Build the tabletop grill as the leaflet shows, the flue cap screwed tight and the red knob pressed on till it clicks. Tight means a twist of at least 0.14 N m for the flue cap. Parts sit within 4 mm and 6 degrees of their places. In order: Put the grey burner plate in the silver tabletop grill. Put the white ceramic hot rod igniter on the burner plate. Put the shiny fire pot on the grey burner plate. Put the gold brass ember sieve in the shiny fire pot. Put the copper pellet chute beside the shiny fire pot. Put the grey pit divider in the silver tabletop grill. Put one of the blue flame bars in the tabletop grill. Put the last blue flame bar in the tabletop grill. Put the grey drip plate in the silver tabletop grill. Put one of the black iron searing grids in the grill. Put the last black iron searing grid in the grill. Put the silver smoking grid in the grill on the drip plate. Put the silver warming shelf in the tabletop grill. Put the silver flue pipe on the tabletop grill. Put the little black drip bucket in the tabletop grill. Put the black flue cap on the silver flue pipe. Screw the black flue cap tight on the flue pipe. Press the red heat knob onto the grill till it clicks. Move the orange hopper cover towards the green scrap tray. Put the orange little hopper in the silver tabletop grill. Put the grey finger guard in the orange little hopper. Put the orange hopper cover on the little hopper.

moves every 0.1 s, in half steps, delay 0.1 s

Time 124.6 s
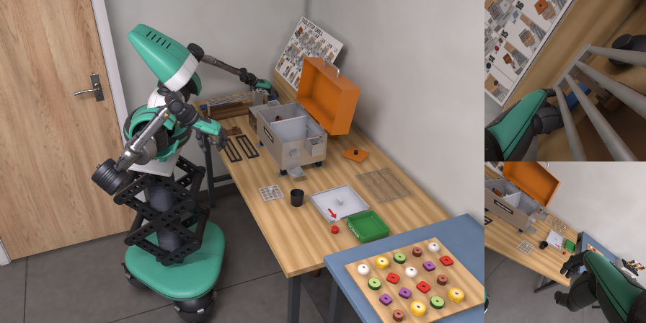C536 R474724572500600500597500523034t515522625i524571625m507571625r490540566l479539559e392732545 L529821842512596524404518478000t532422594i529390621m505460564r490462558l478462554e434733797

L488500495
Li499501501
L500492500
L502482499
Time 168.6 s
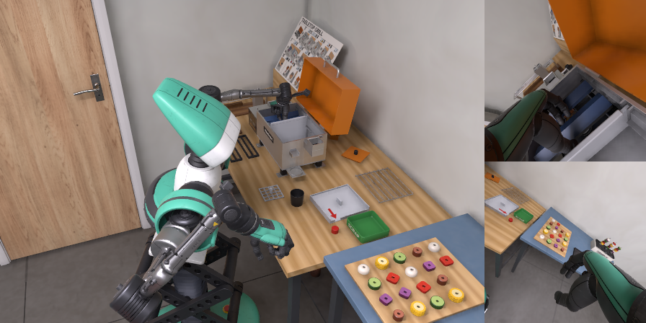C536 R518724449500600500597500524034t515522625i524571625m507571625r490540566l479539559e436732422 L545785718503600498518498402036t511493625i522439623m501445622r490460566l478461560e464733674

Lm496486505
Lt498511498
Lt498511498m497489504
Lm497491503
Lm498492503
L500502496m499494502
L500498496t498511498m500495502
L500494496
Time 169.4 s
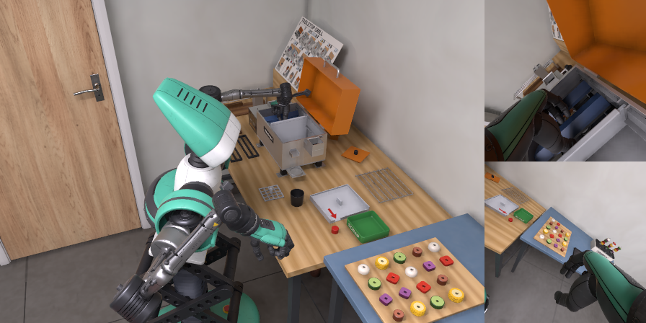C536 R518724449500600500597500524034t515522625i524571625m507571625r490540566l479539559e436732422 L545784717503600498517498402035t510492625i522439623m501444623r490460566l478461560e464733674

L499488498m500496501
L500478500m500497500
L498466501m500499499
L500446500t499508499m500503499e503506501
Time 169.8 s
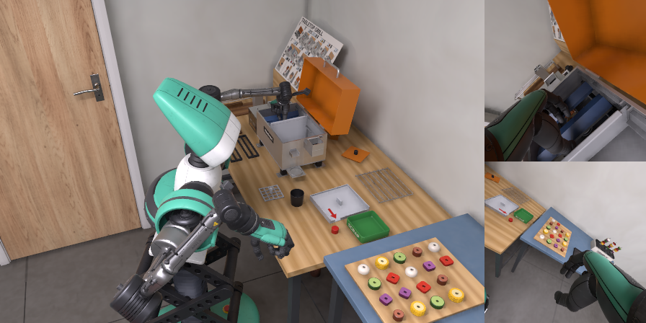C536 R518724450500600500597500524034t515522625i524571625m507571625r490540566l479539559e436732422 L545783718503600499517498401039t508494624i522439623m501441623r490460566l478461560e464732674

L500428500
L500432500m500503500
L498450501t500502500i500501501m501502501
L499474503i499503501m502502502
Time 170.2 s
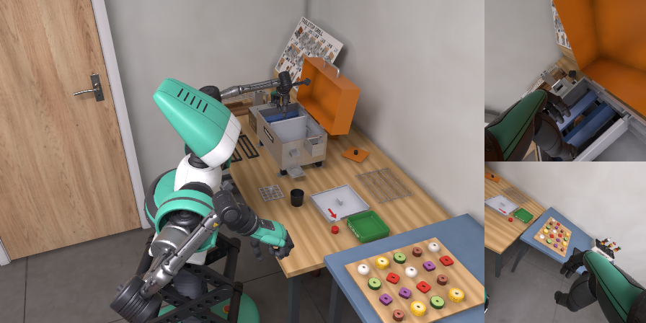C536 R518724449500600500597500524034t515522625i524571625m507571625r490540566l479539559e436732422 L545770718503600499517498401045t507502623i522439623m501444622r490460566l478461560e464733674

Li499504501m502501502
Li499502501
Li500500501m501501501
hold
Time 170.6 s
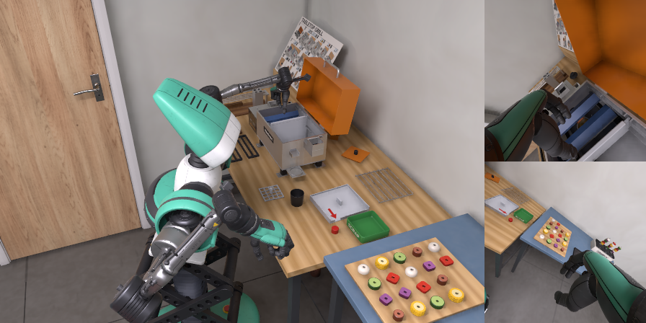C536 R518724449500600500597500524034t515522625i524571625m507571625r490540566l479539559e436732422 L545767718503600499517498401044t507503623i521442625m503445625r490460566l478461560e465733674

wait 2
Lt508486501i502478501m502476501
Lt508492501i502471501m502469501
Lt507500500i502472500m503466499
Lt503512500i501478499m502479500
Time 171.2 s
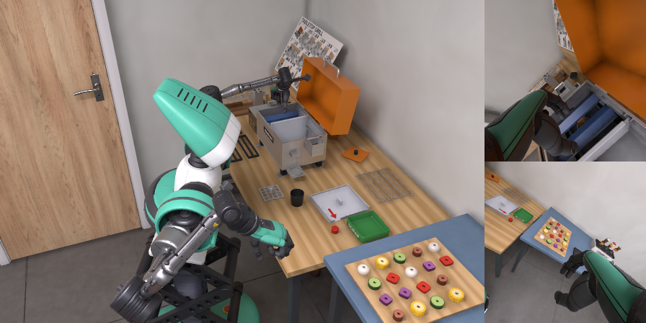C536 R518724449500600500597500524034t515522625i524571625m507571625r490540566l479539559e436732422 L545767718503600499517498401053t512494624i523424626m505427627r490460566l478461560e465733674

Lt501514500i500481499m501478499
Lt500511499i500486498m500484499
Lt500507499
Lt500504499i500498499
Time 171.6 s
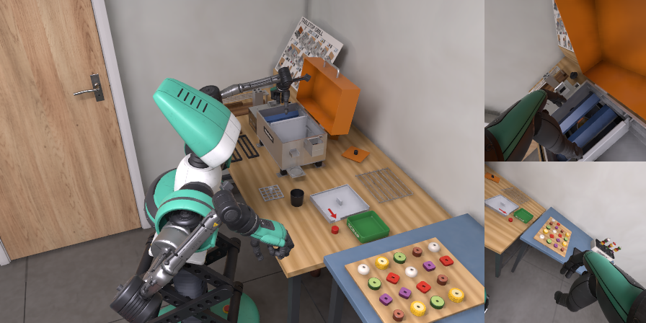C536 R518724449500600500597500524034t515522625i524571625m507571625r490540566l479539559e436732422 L545767718503600499517498401096t515509624i523397625m506396625r490460566l478461560e465733674

hold
hold
L503486489t500494501i500503499m500507500
L511474474500504500500t500488501i500508499m500512500
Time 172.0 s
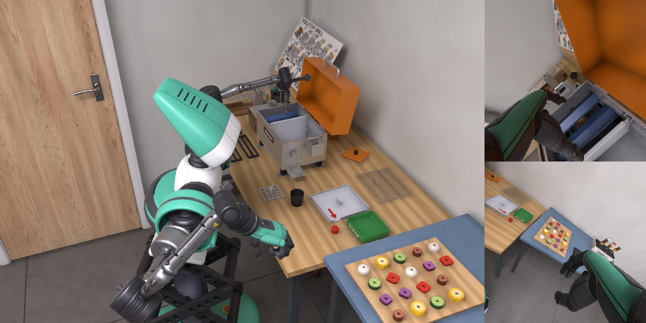C536 R518724449500600500597500524034t515522625i524571625m507571625r490540566l479539559e436732422 L545767718503600499517498401096t515512623i523399626m506394625r490460566l478461560e465733674

L524474447500518500500t500489501i500510500m500513501
L536482422500530500500t500488500i501511500m500513500
L543490405500536500500t500488500i501513500m500512500
L545494397500536500500t500488500i500511500m500512500
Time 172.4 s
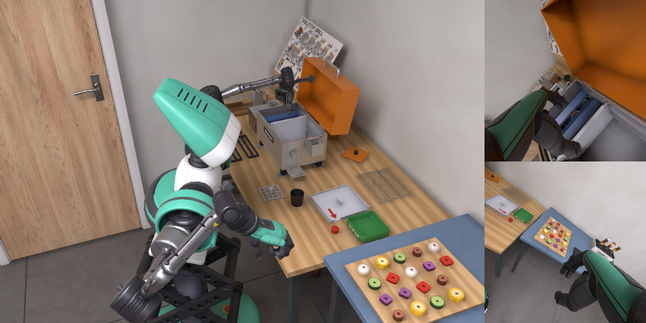C536 R518724449500600500597500524034t515522625i524571625m507571625r490540566l479539559e436732422 L551762703503600499499499400067t515495624i524413626m506413625r490460566l478461560e466733674

L546498394500536500500t500488500i500511500m500512500
L546500394500538500500t500489500i500512500m500512500
L547500396500538500500t500490500i500511500m500511500
L547500396500536500500t500491500i500506500m500505500
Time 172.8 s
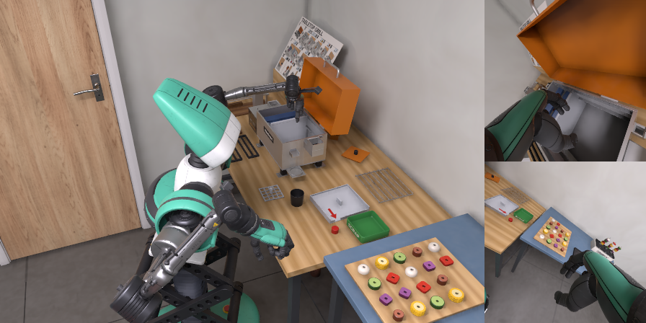C536 R518724449500600500597500524034t515522625i524571625m507571625r490540566l479539559e436732422 L560762684502600499476500403042t515483624i524426626m506426625r490460566l478461560e469733674

L546500394498536501500t500497500i500503500m500504500
L546500394498538501500t500497500
L546500394500538500500t500498499i500503499m500503499
L546500394500536500500t501488497i499507498m500506498r500499498l501500498
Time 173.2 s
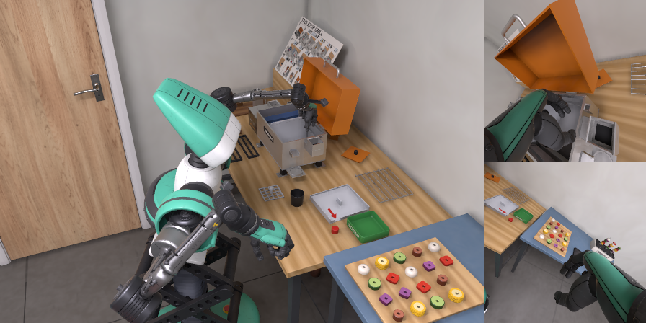C536 R518724449500600500597500524034t515522625i524571625m507571625r490540566l479539559e436732422 L569762662501600499451500413031t515477624i524431625m506431625r490460566l478461560e479735674

L546500394500536500500t500498500i500501500m500501500r500499500l501500500
L547500396500536500500t500493499i500503500m500503500r500500499l500500499
L547500396500536500500t499505501i500496501m500497501r500500501l500500501e567506481
L546500394500536500500
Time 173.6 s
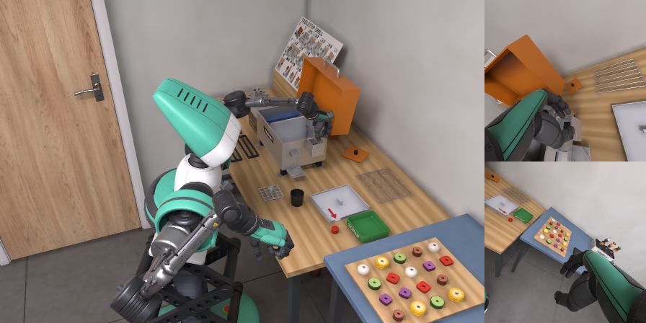C536 R518724449500600500597500524034t515522625i524571625m507571625r490540566l479539559e436732422 L580762637500600499428500431021t515470623i524435625m506434625r490460565l479461559e496738670

L544500395500538500500t500505501
L544504398500538500500
L540514409500536500500m500499500
L533528421500534500500
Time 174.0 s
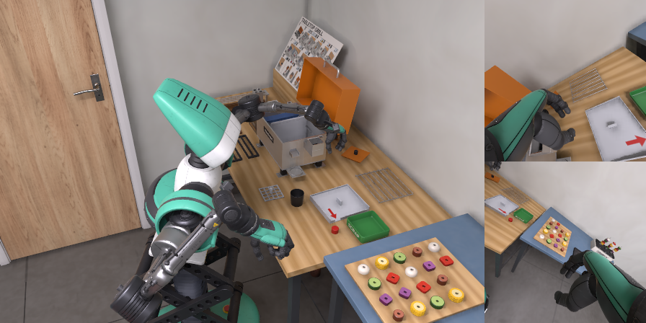C536 R518724449500600500597500524034t515522625i524571625m507571625r490540566l479539559e436732422 L589762618500600500414500450029t515475624i523432625m506432625r490459566l479461560e507739665

L526550441499524498500
L519568458499510498500
L510588477
L503602489
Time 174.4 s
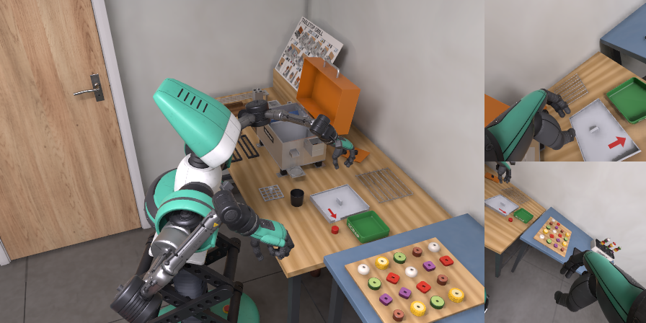C536 R518724449500600500597500524034t515522625i524571625m507571625r490540566l479539559e436732422 L594774607500600500407500462029t515475624i523432625m506431625r490459566l479461560e514743660

L501610497
L498610501e490522503
L498592501
L498564501
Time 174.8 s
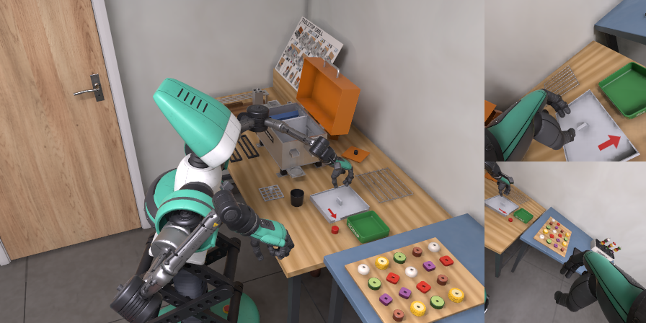C536 R518724449500600500597500524034t515522625i524571625m507571625r490540566l479539559e436732422 L594796606500600500407500462029t515475624i523432625m506431625r490459566l479461560e513749660

L498536501
hold
L500500500
L500498500500502500500
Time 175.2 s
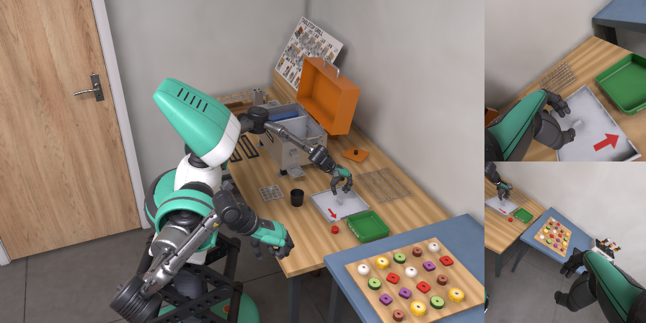C536 R518724449500600500597500524034t515522625i524571625m507571625r490540566l479539559e436732422 L594803606500600500408500462029t515475624i523432625m506431625r490459566l479461560e513751660

hold
hold
hold
L501520502
L503538501
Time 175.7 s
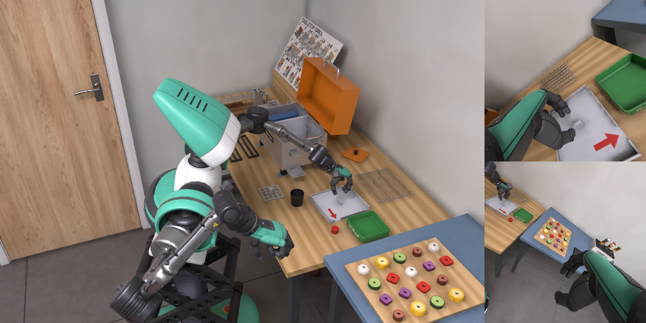C536 R518724449500600500597500524034t515522625i524571625m507571625r490540566l479539559e436732422 L594803606500600500407500463029t515475624i523432625m506431625r490459566l479461560e512751660

L501544502
L501536502
L501532502
L500528500
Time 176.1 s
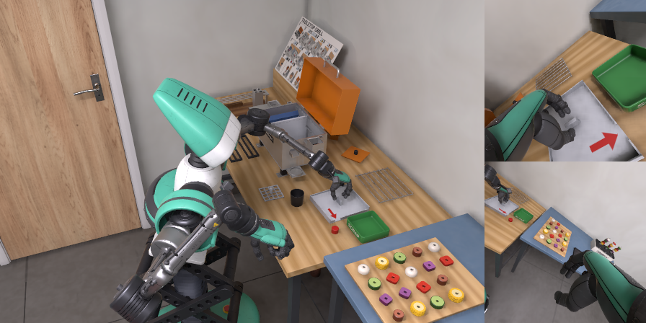C536 R518724449500600500597500524034t515522625i524571625m507571625r490540566l479539559e436732422 L595811606500600500407500463029t515475624i523432625m506431625r490459566l479461560e513754660

L500518500
L500506500
hold
hold
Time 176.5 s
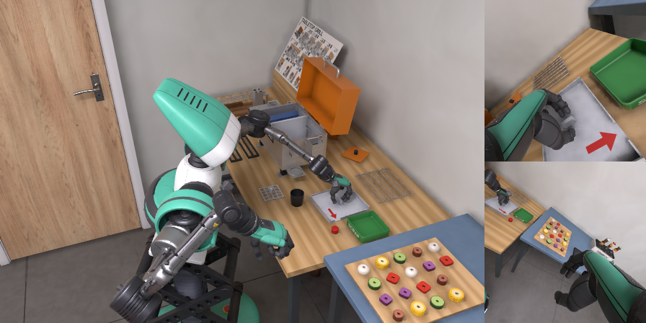C536 R518724449500600500597500524034t515522625i524571625m507571625r490540566l479539559e436732422 L595815606500600500407500463029t515475624i523432625m506431625r490459566l479461560e513755659

Lt500495500i500504500m500504500
hold
Li500504500m500504500
Lt500496500i500505500m500505500
hold
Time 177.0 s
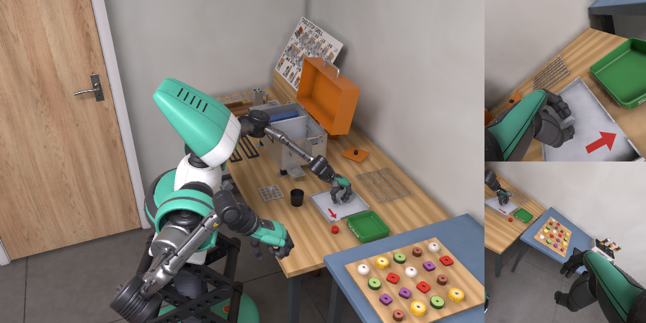C536 R518724449500600500597500524034t515522625i524571625m507571625r490540566l479539559e436732422 L595815606500600500407500463021t515471624i523435625m506435625r490459566l479461560e513755659

Lt500497500i500505500m500505500
Lt500496500i500505500m500505500
Li500505500m500505500
Lt500496500i500505500m500505500
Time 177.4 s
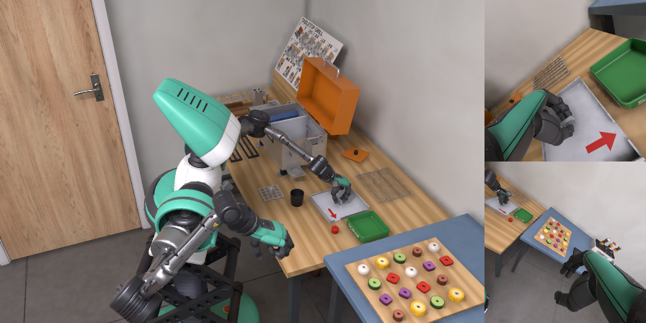C536 R518724449500600500597500524034t515522625i524571625m507571625r490540566l479539559e436732422 L595815606500600500407500463012t515467624i523441625m506440625r490459566l479461560e513755659

Lt500496500i500501500m500505500
Lt500496500m500499500
Lt500497499i500503499m500502499
Lt501490497i499507498m499505497r500500498l500500498
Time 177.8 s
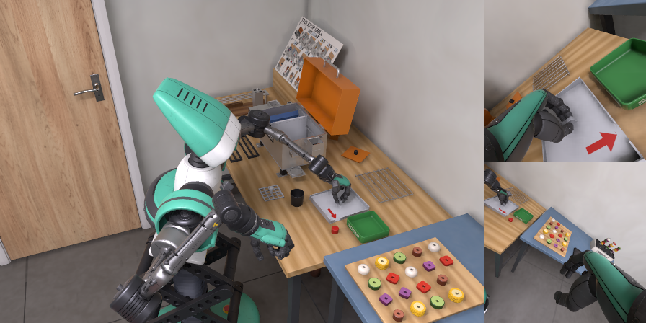C536 R518724449500600500597500524034t515522625i524571625m507571625r490540566l479539559e436732422 L595815606500600500407500463005t516463624i524444626m506444625r490459565l479461559e513755659

Lt501484493i498511496m499510495r500500497
Lt501483493l501500497
Lt501483493i498510496m500509496r500500497l501499497
L498490501r500500497
L498476501t502483494l500500498
L500472500r500500497l500500498
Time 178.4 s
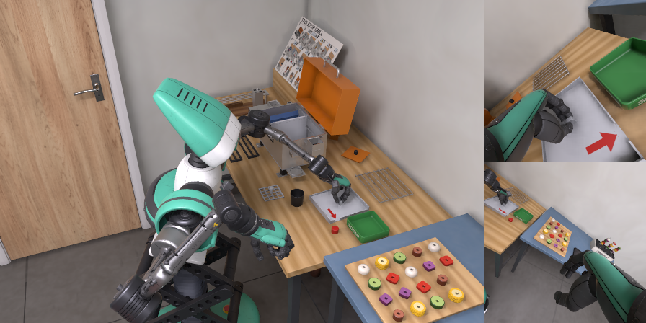C536 R518724449500600500597500524034t515522625i524571625m507571625r490540566l479539559e436732422 L594815606500600500407500463003t515463624i524445625m507445625r490460561l479460556e513754659

L502482499
L500490500r500499497l500499498
L500494500
hold
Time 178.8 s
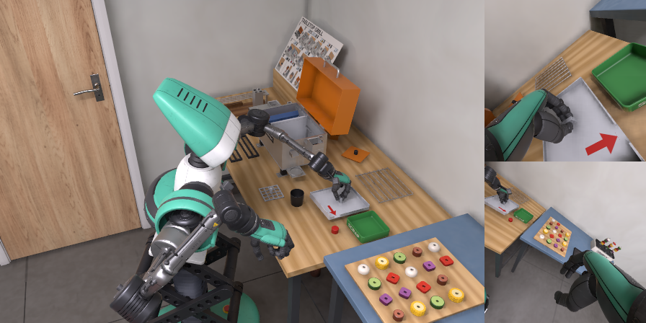C536 R518724449500600500597500524034t515522625i524571625m507571625r490540566l479539559e436732422 L594811606500600500407500463003t515463624i524445625m507445625r490459558l479460553e512753660

L499486498r499499498l500499498
L497464499
L495434498
L488406495e499468507
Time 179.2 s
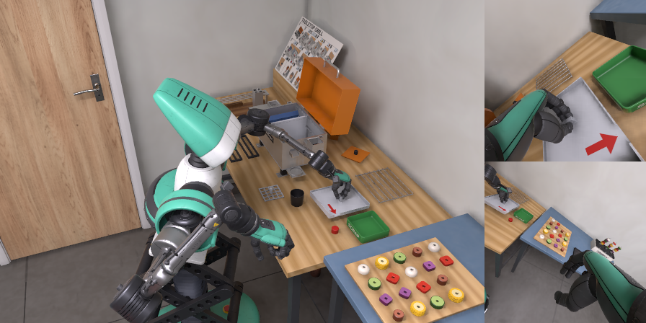C536 R518724449500600500597500524034t515522625i524571625m507571625r490540566l479539559e436732422 L594806606500600500407500463003t515463624i524445625m507445625r490458556l478458551e512752661

L483390493502502499500
L478386493
L476388492503500501500
L472390494503500501500
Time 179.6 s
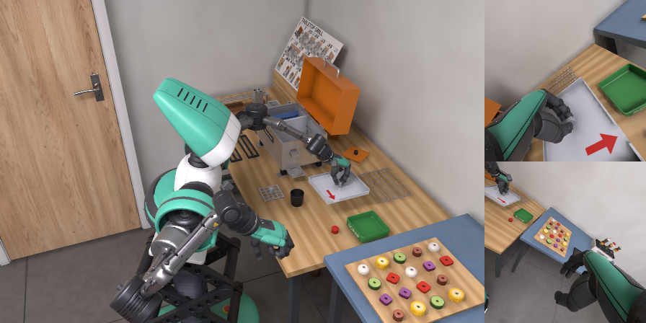C536 R518724449500600500597500524034t515522625i524571625m507571625r490540566l479539559e436732422 L590785605501600501407501463003t515463624i524445625m507445625r490458556l478458551e512745662

L471400504503502501500
L470414520
L469432539
L468450560
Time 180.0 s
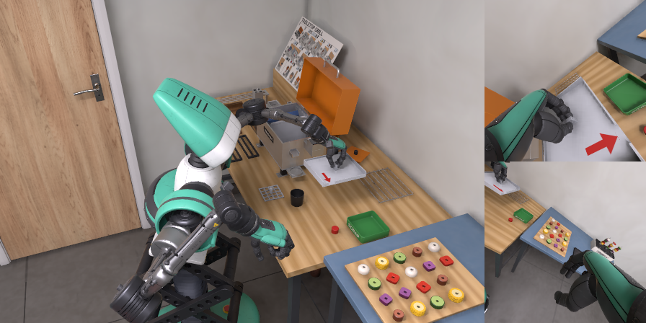C536 R518724449500600500597500524034t515522625i524571625m507571625r490540566l479539559e436732422 L585767606501600502407502464003t515463624i524445625m507445625r490458556l478458551e511742663

L467470579502500499500
L466484595
L464494603
L462496608
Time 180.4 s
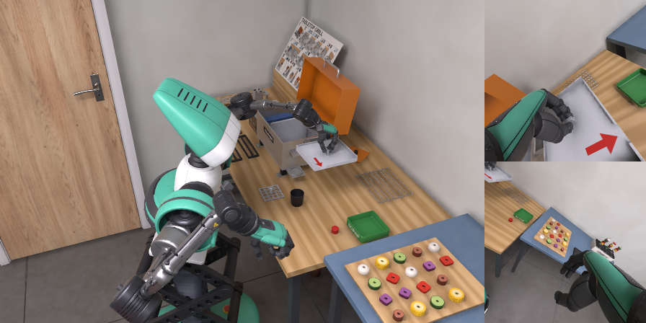C536 R518724449500600500597500524034t515522625i524571625m507571625r490540566l479539559e436732422 L578760625502600503407503464003t515463624i524445625m507445625r490458556l478458551e491737672

L462496608
L464496607502500499500e400488512
L464498607
L465496609t503483494m499510495r500499500
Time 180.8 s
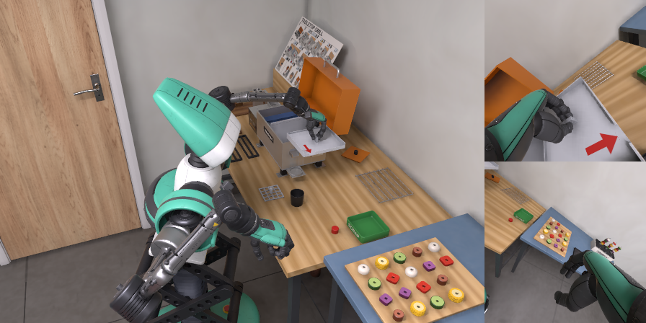C536 R518724449500600500597500524034t515522625i524571625m507571625r490540566l479539559e436732422 L571760644502600504407503464003t515463624i524445625m507445625r490458556l478458551e474734674

L463498610
L464498607502500499500
L465502602
L468508594
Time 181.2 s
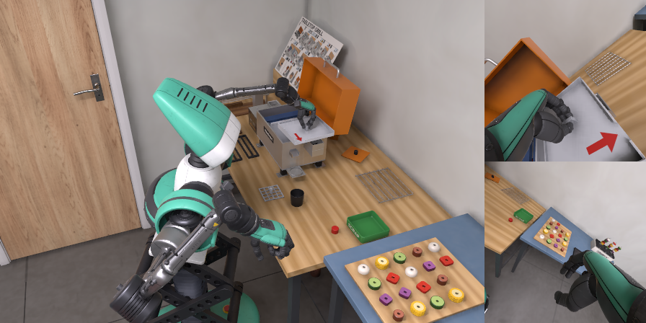C536 R518724449500600500597500524034t515522625i524571625m507571625r490540566l479539559e436732422 L563761670502600504407503464003t516463624i524445625m507445625r490457556l478458551e455732673

L474516575503500501500
L484522547e479506495
L493518522
L497508506
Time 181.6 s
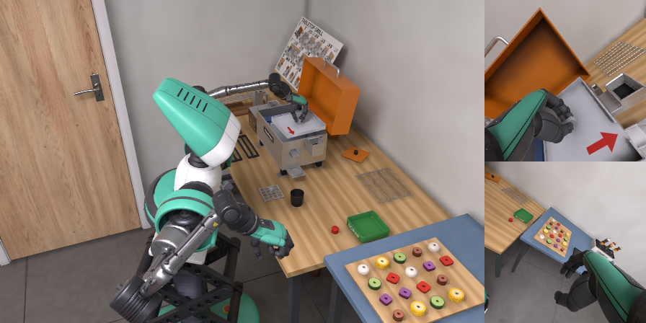C536 R518724449500600500597500524034t515522625i524571625m507571625r490540566l479539559e436732422 L558764683502600505407503465003t516463624i524445625m507445625r490457556l478458551e451732672

hold
hold
hold
hold
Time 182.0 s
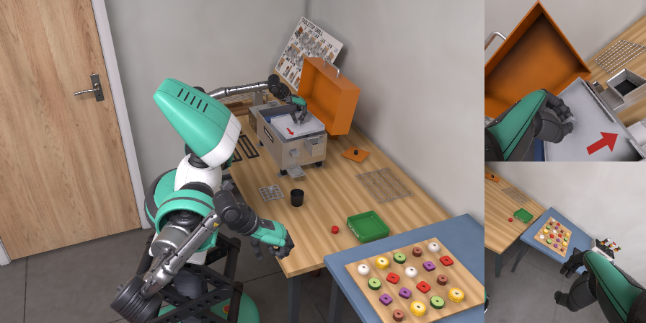C536 R518724449500600500597500524034t515522625i524571625m507571625r490540566l479539559e436732422 L558765684502600505407503465003t516463624i524445625m507445625r490457556l478458551e450733671

hold
hold
L499502498500506496500
L496506497501508493500
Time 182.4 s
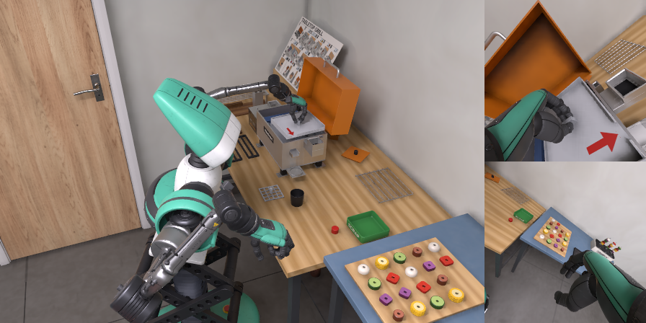C536 R518724449500600500597500524034t515522625i524571625m507571625r490540566l479539559e436732422 L558766683503600505406504466003t516463624i524445625m507445625r490457556l478458551e450733671

L496510497502506495500
L499508498
L500506500
L500504500
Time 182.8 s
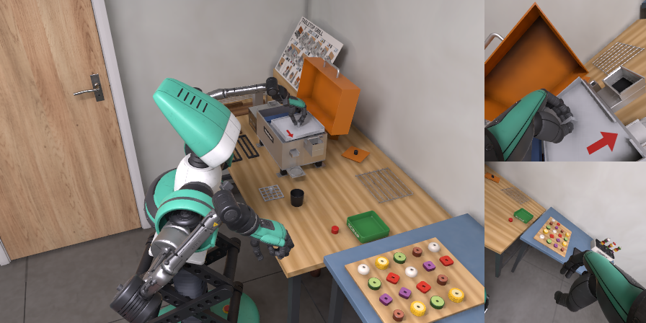C536 R518724449500600500597500524034t515522625i524571625m507571625r490540566l479539559e436732422 L558768683505600506405507468003t516463624i524445625m507445625r490457556l478458551e448733671

L497502499
L496498500
L495496503
L495496503
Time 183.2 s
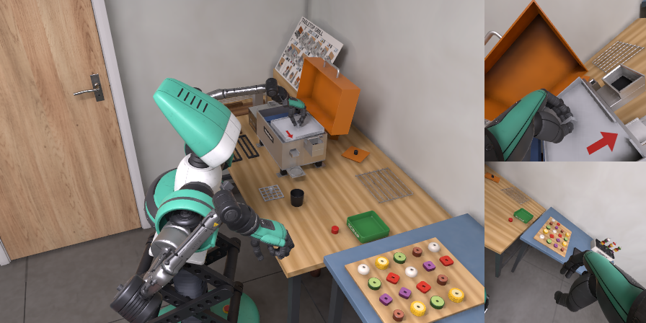C536 R518724449500600500597500524034t515522625i524571625m507571625r490540566l479539559e436732422 L557769683505600506405507468003t516463624i524445625m507445625r490457556l478458551e447733671

L496498502501500502500
L499500498502500504500
L501502497503500505500
L503504496503500505500
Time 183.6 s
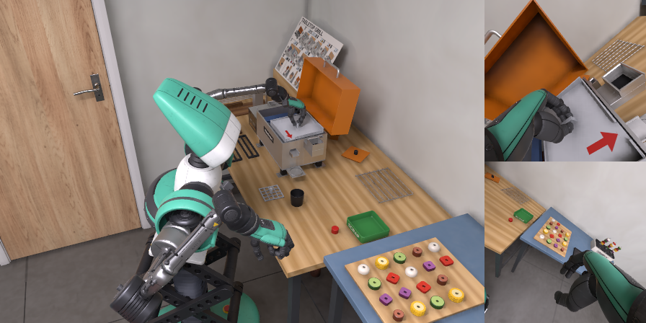C536 R518724449500600500597500524034t515522625i524571625m507571625r490540566l479539559e436732422 L557769684503600507405505468003t516463624i524445625m507445625r490457556l478458551e448732671

L504506498t502482493i498509497
L502506499
hold
hold
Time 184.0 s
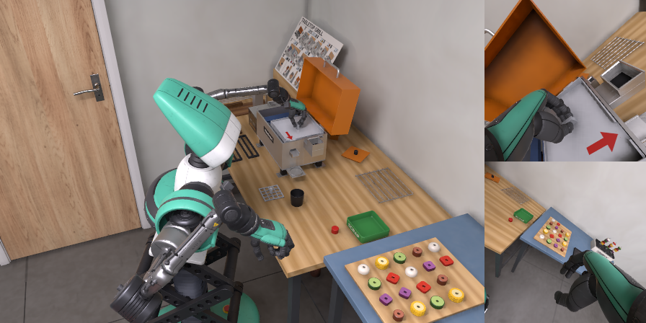C536 R518724449500600500597500524034t515522625i524571625m507571625r490540566l479539559e436732422 L557771683502600507405504468003t516463624i524445626m507445625r490457556l478458551e449732671

hold
hold
hold
L500516500
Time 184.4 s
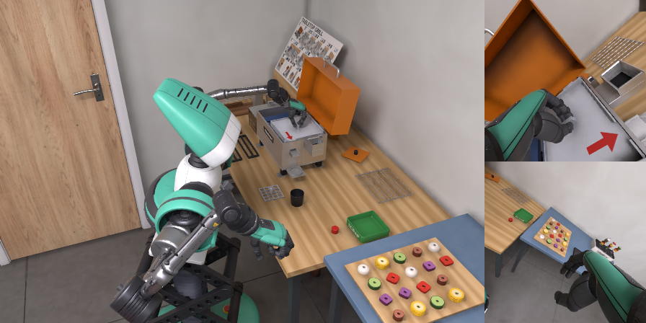C536 R518724449500600500597500524034t515522625i524571625m507571625r490540566l479539559e436732422 L557770683502600507405504468003t516463624i524445626m507445625r490457556l478458551e449732671

L499534498499502498500
L499544498
L498540501
L499530498499500498500
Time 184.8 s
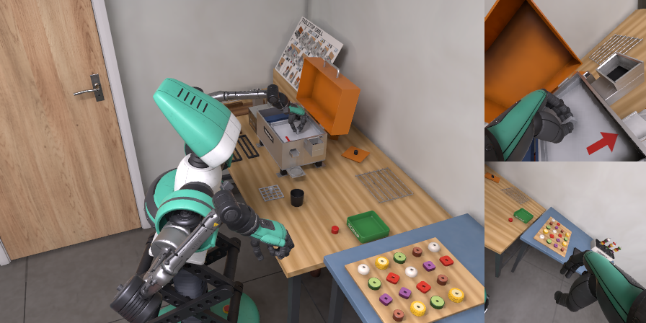C536 R518724449500600500597500524034t515522625i524571625m507571625r490540566l479539559e436732422 L557778683503600507405505469003t516463624i524445626m507445625r490457556l478458551e448732671

L499518498
hold
hold
hold
L500502500t501486495i498507498m499507497
